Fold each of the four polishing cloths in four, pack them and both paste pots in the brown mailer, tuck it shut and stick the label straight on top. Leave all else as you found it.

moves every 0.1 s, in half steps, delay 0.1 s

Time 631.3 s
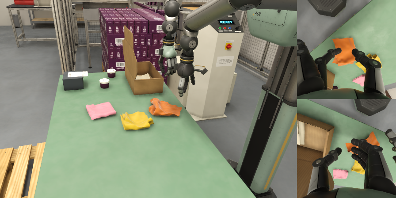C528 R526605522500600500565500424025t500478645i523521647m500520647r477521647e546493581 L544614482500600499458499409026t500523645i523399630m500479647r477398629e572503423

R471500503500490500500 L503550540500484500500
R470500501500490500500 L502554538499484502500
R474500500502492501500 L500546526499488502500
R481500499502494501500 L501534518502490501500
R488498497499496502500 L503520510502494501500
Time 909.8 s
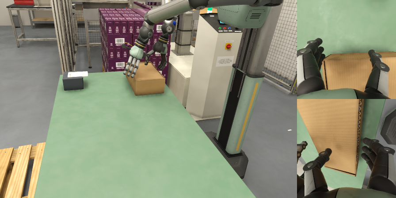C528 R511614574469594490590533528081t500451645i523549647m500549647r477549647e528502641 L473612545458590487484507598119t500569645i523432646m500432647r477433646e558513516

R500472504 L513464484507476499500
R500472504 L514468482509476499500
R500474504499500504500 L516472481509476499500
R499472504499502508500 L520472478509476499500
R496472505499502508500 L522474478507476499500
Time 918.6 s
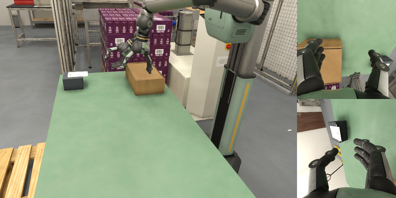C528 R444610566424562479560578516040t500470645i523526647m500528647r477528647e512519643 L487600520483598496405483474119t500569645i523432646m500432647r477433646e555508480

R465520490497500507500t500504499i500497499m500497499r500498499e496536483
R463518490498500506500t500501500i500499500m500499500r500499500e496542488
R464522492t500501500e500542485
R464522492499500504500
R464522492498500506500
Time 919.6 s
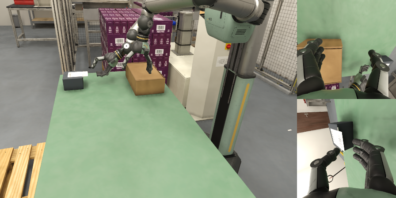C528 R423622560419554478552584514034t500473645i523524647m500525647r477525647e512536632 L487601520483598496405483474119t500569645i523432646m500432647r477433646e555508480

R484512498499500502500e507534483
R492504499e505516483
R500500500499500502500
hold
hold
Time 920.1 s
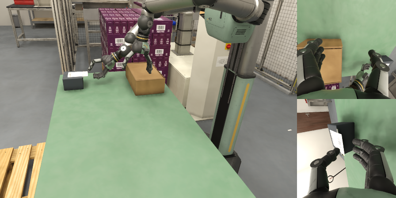C528 R419625560418553477551585514034t500473645i523524647m500525647r477525647e514542629 L487601520483599496405483474119t500569645i523432646m500432647r477433646e555508480

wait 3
R501498503
hold
hold
R504498501
hold
R502498501t500503500i500496500m500496500r500496500
R496498499499500502500t500507500i500493500m500493500r500493500
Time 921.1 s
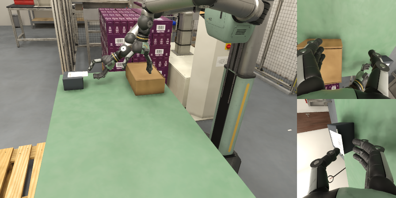C528 R419625560418553477551585514034t500474645i523524647m500525647r477525647e514542629 L487601520483599496405483474119t500569645i523432646m500432647r477433646e555508480

R493500497499500504500t500510500i500495500m500495500r500495500
R488502497500500506500t500505500i500495500m500495500r500495500
R486500497500500506500t500505500i500495500m500495500r500495500
R485500494498500506500t500502500i500499500m500498500r500498500
R484502496497500507500t500506498i500497499m500497499r500497499
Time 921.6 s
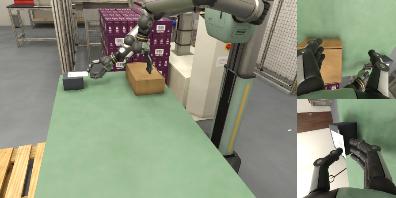C528 R414626558416549477547587513017t500482645i523516647m500516647r477516647e515545626 L487601520483599496405483474119t500569645i523432646m500432647r477433646e555508480

R487502495497498507500t500502500i500498500m500498500r500498500
R487500495498498506500t500503499i500497499m500498499r500497499
R484502496500500506500t500499501i500499500m500499500r500499500e516536476
R486500497500500506500t500502500i500499500m500499500r500499500e516536481
R492500499499500504500t500506498i500497499m500497499r500497499
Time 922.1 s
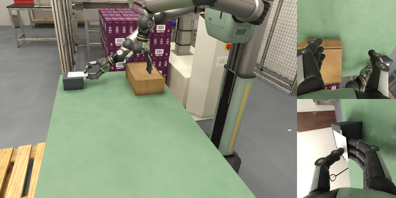C528 R410627556414544475542590512012t500485644i523514646m500514646r477514646e517552621 L487601520483599496405483474119t500569645i523432646m500432647r477433646e555508480

R496496500499500504500t500501500i500501500m500501500r500500501
R502498501t500498501i500501501m500500501
Rm500501501r500501501
Rt500497501
hold
Rt500499500
hold
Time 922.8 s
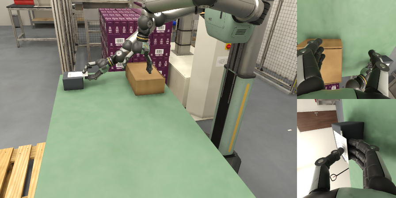C528 R409627556413542475541591512013t500484645i523514647m500514647r477514647e518553620 L487601520483599496405483474119t500569645i523432646m500432647r477433646e555508480

R506494502
hold
R504496501
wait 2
Rt500511496i500495500m500496500r500496500
hold
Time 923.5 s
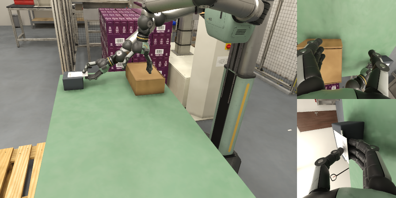C528 R409627556413542475541591512012t500484645i523514647m500514647r477514647e518553621 L487601520483599496405483474119t500569645i523432646m500432647r477433646e555508480

Rt500511497m500496500
Rt500510497
Rt500509497
Rt500510496
hold
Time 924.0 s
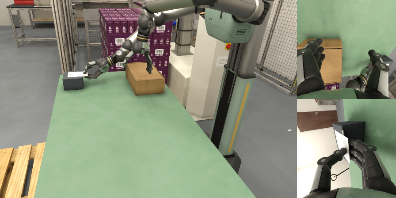C528 R409626556413542475540591512000t500494643i523510647m500510647r477510647e518553621 L487601520483598496405483474119t500569645i523432646m500432647r477433646e555508480

hold
hold
R507502503
R507500503
R507498503
R506494502
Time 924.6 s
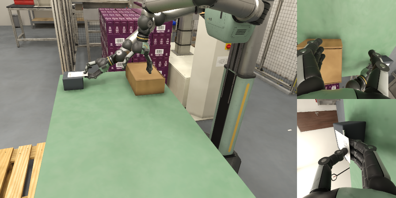C528 R409625556413542475540591512000t500496642i523510647m500510647r477510647e517552621 L487601520483599496405483474119t500569645i523432646m500432647r477433646e555508480

R507492503m500498499
R507490503t500506497m500496498
R507488503t500506497
R507486503t500507497m500494498
R507486503
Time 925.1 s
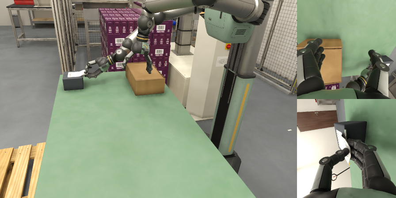C528 R409624556413542475541591512000t500499641i523510647m500513648r477510647e517551623 L487601520483599496405483474119t500569645i523432646m500432647r477433646e555508480

R506486502t500506497m500492497
R504488501m500492497
hold
R501494503
hold
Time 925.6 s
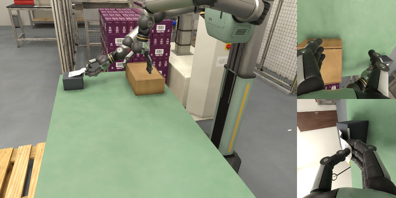C528 R410622556413542475541591512000t500501640i523510647m500513648r477510647e516548624 L487601520483599496405483474119t500569645i523432646m500432647r477433646e555508480

hold
hold
R504490501
R504480501
R504470501501500498500
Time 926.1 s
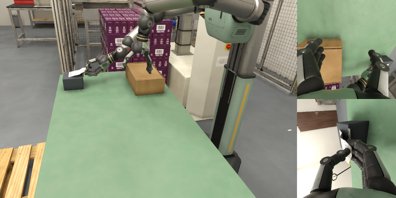C528 R410621556413542475541591512000t500501640i523510647m500513648r477510647e516548624 L487601520483599496405483474119t500569645i523432646m500432647r477433646e555508480

R504464501
R506462500501500496500
R507460503
R507460503501500498500
R508462501500500496500
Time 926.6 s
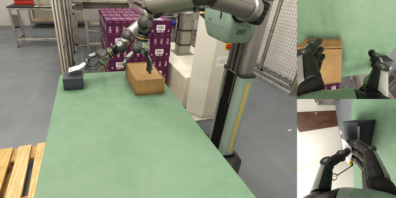C528 R410612557414544476543590513000t500501640i523510647m500513648r477510647e513541629 L487601520483599496405483474119t500569645i523432646m500432647r477433646e555508480

R510462502
R514464501501498496500
R518464503501498496500
R520466504501500496500e496470509
R522466504501500496500
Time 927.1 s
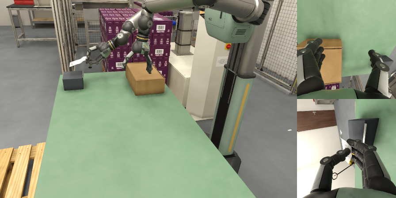C528 R414602557416548475546588514000t500501640i523510647m500513648r477510647e512531634 L487601520483599496405483474119t500569645i523432646m500432647r477433646e555508480

R525468503501500496500
R527472502501500496500
R529472503501500496500
R530476506501500496500
R532478502500500496500
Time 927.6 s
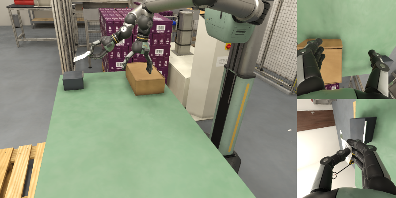C528 R420595558417551476549586515000t500501640i523510647m500513648r477510647e512526638 L487601520483599496405483474119t500569645i523432646m500432647r477433646e555508480

R533480503501500496500
R533484503501500496500
R533484503501500496500
R535484503501500496500
R535486503501500496500
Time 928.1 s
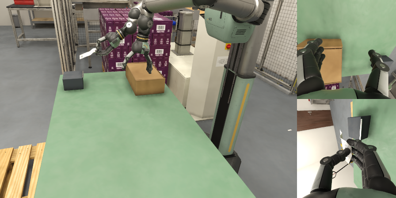C528 R428591559419554476552584515000t500501640i523510647m500513648r477510647e512522643 L487601520483599496405483474119t500569645i523432646m500432647r477433646e555508480

R536486502
R537488504501500496500
R537488504
R536488502501500496500
R536490502
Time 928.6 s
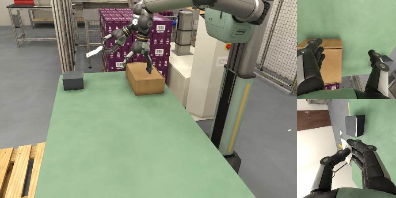C528 R438588559421557477554582516000t500501640i523510647m500513648r477510647e512520646 L487601520483599496405483474119t500569645i523432646m500432647r477433646e555508480

R538490502500500496500e501492503
R537494504e500488500
R537494504501500496500e499494497
R537496504
R538498502501500496500
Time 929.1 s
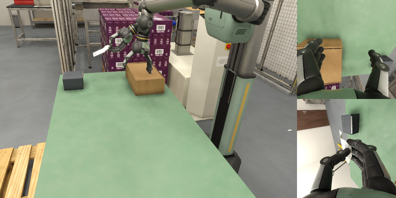C528 R448586560423559477557580517000t500501640i523510647m500513648r477510647e512518648 L487601520483599496405483474119t500569645i523432646m500432647r477433646e555508480

R537498504
R540498503501500498500
R539498505501500498500
R537498504
R537498504501500498500
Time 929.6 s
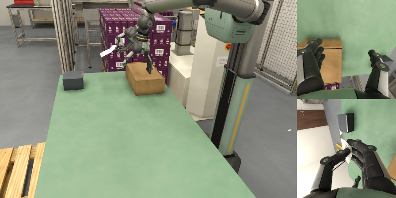C528 R458586561424561478559579518000t500501640i523510647m500513648r477510647e513517649 L487601520483599496405483474119t500569645i523432646m500432647r477433646e555508480

R540498503501500496500
R540496503
R539496505501500498500
R537498504501500498500e500494494
R537498504501500498500e500490489
